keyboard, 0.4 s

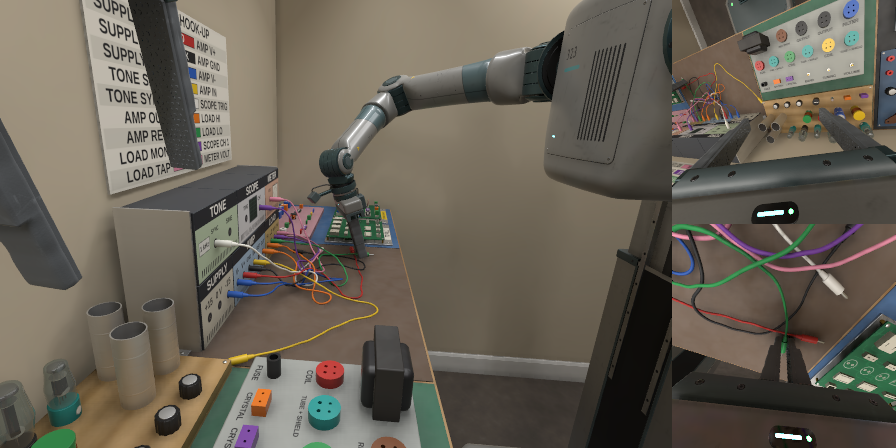R 81 352 942, 30 95 7, -21 0 98, 11. L -135 53 237, 0 94 33, -16 33 -93, 128. Base. Camera 367, 1 28 96, 100 -3 0

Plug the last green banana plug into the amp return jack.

R> a21 r39 s18 q18 l1 x10
